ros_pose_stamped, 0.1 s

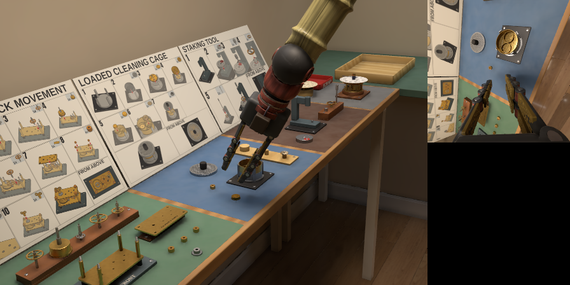R 700 252 80, 47 -6 -88, -88 -4 -47, 34. Base. Camera 367 1272 562, 33 -87 -37, -94 -33 -5
pose: {position: {x: 0.6998, y: 0.2520, z: 0.0798}, orientation: {x: -0.696, y: 0.675, z: -0.194, w: 0.147}}
gripper: {position: 0.0344}
base: {forward: 0.0000, left: 0.0000, turn_left: 0.000}

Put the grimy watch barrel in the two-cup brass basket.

pose: {position: {x: 0.7009, y: 0.2524, z: 0.0781}, orientation: {x: -0.770, y: 0.606, z: -0.173, w: 0.102}}
base: {forward: 0.0000, left: 0.0001, turn_left: 0.000}
